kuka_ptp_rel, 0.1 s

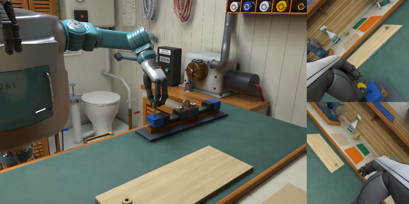R joints 135 40 -78 124 94 -100 84, 409 -129 326, 0 0 -100, 100 0 0, 96, tips 15 -12 123, 21 106 124, 4 106 125. L joints 68 74 -54 132 60 -70 46, 473 275 111, 4 -3 -100, -98 20 -4, 8, tips 16 -35 123, 24 -58 125, 6 -58 124. Torso joints 239. Camera 1001 -343 391, -62 72 -32, 75 66 1

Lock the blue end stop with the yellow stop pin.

R: PTP_REL {A1 0.04, A2 -0.04, A3 0.02, A4 0.02, A5 0.03, A6 -0.02, A7 0.06}
L: PTP_REL {A1 -0.34, A2 0.13, A3 -0.15, A4 -0.08, A5 -0.32, A6 0.44, A7 -0.01}
L: GRIP(0.0)
